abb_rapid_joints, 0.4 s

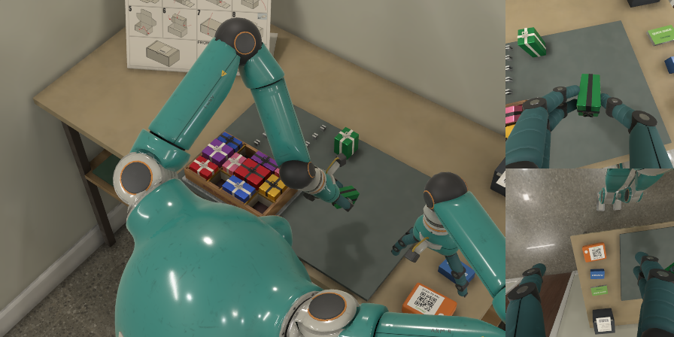R joints 91 88 -60 133 113 -93 -22, 301 -251 279, 0 0 -100, 0 100 0, 126, tips 0 -75 146, 12 74 147, -12 74 147. L joints 127 33 -128 130 -133 51 40, 413 63 127, 56 -6 -83, -18 -98 -5, 26, tips 0 21 145, 12 -22 147, -12 -22 147. Torso joints 487. Base. Camera -485 -653 1620, 42 48 -77, 70 -72 -6
T_ROB_R: MoveAbsJ [90.6,88.4,-60.1,133.3,112.9,-93.0,-22.4], vmax, fine, tool0;
T_ROB_R: g_MoveTo 126.1;
T_ROB_R: Set_thumb [0.0,-74.9,145.6];
T_ROB_R: Set_index [11.5,73.7,146.7];
T_ROB_R: Set_middle [-11.5,73.7,146.7];
T_ROB_L: MoveAbsJ [127.1,33.4,-128.2,129.8,-133.5,51.2,40.3], vmax, fine, tool0;
T_ROB_L: g_MoveTo 25.8;
T_ROB_L: Set_thumb [0.0,21.0,145.4];
T_ROB_L: Set_index [11.5,-21.8,146.6];
T_ROB_L: Set_middle [-11.5,-22.0,146.6];
Set_torso [487.1];
Set_base [0.0,0.0,0.0];

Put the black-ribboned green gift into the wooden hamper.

T_ROB_R: MoveAbsJ [90.7,88.3,-60.2,133.2,112.9,-93.0,-22.3], vmax, fine, tool0;
T_ROB_R: Set_index [11.5,73.6,146.8];
T_ROB_R: Set_middle [-11.5,73.6,146.8];
T_ROB_L: MoveAbsJ [124.6,39.5,-120.6,114.2,-86.1,45.9,-10.4], vmax, fine, tool0;
T_ROB_L: g_MoveTo 10.9;
T_ROB_L: Set_thumb [0.0,7.2,140.6];
T_ROB_L: Set_index [11.5,-11.8,143.2];
T_ROB_L: Set_middle [-11.5,-11.9,143.2];
Set_base [-0.1,-0.1,0.0];
